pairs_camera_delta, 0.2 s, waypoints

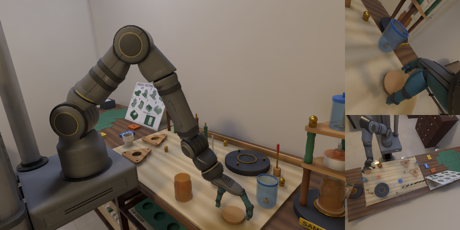R 174 271 613, 8 95 29, 84 9 -54, 75, tips 13 -4 104, 18 83 105, 3 83 105. Base. Camera 492, -8 -95 -30

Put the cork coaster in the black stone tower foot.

position x=+3 y=+12 z=+7 rotation rx=+0.0 ry=+0.0 rz=-0.1 grip=+1 thumb thumb_x=+0 thumb_y=+0 thumb_z=+0 index index_x=+0 index_y=+0 index_z=+0 middle middle_x=+0 middle_y=+0 middle_z=+0 | base forward=+0 left=+0 turn_left=+0.0
